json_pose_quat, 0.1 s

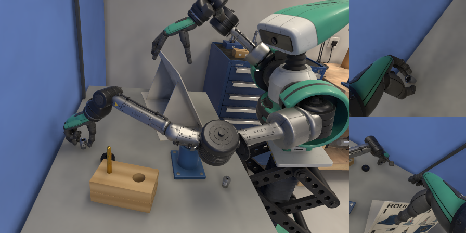R 494 52 1151, 0 0 -100, 100 0 0, 96, tips 15 -12 123, 21 106 124, 4 106 125, -13 107 122, -28 104 102. L 750 212 878, -1 1 -100, -98 18 1, 33, tips 15 -22 124, 24 -70 125, 6 -70 126, -10 -40 66, -22 -39 60. Base. Camera 438 857 1392, 2 -87 -50, -99 -9 11
{"right": {"position": [0.494, 0.052, 1.151], "rotation": [0.000, -0.707, -0.707, 0.000], "gripper": 0.096, "thumb": [0.015, -0.012, 0.123], "index": [0.021, 0.106, 0.124], "middle": [0.004, 0.106, 0.125], "ring": [-0.013, 0.107, 0.122], "little": [-0.028, 0.104, 0.102]}, "left": {"position": [0.750, 0.212, 0.878], "rotation": [0.000, 0.640, -0.769, -0.005], "gripper": 0.033, "thumb": [0.015, -0.022, 0.124], "index": [0.024, -0.070, 0.125], "middle": [0.006, -0.070, 0.126], "ring": [-0.010, -0.040, 0.066], "little": [-0.022, -0.039, 0.060]}, "base": [0.000, 0.000, 0.000]}

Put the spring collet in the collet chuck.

{"left": {"position": [0.750, 0.211, 0.876], "rotation": [0.002, 0.643, -0.766, -0.001], "gripper": 0.024, "thumb": [0.015, -0.027, 0.124], "index": [0.024, -0.065, 0.125], "middle": [0.006, -0.064, 0.126], "ring": [-0.010, -0.040, 0.067], "little": [-0.021, -0.039, 0.060]}}
